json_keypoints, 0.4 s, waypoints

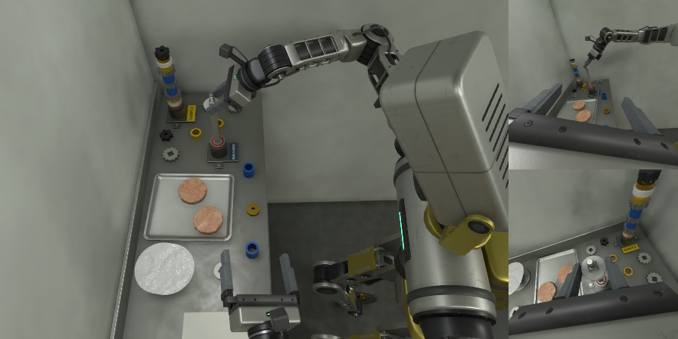R 527 -349 225, 73 2 -69, 3 -100 0, 42. L 370 68 265, 25 -97 -7, -89 -20 -42, 110. Base. Camera 344 304 930, 6 -54 -84, -99 -11 0
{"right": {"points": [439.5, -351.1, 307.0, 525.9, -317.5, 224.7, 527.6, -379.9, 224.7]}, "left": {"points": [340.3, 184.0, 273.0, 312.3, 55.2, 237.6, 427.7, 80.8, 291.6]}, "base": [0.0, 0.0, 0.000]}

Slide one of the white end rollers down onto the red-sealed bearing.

{"right": {"points": [439.6, -351.3, 216.5, 526.1, -322.6, 134.2, 527.6, -375.0, 134.2]}, "left": {"points": [340.3, 183.9, 273.0, 312.3, 55.1, 237.6, 427.8, 80.8, 291.6]}, "base": [-0.1, 0.0, 0.000]}
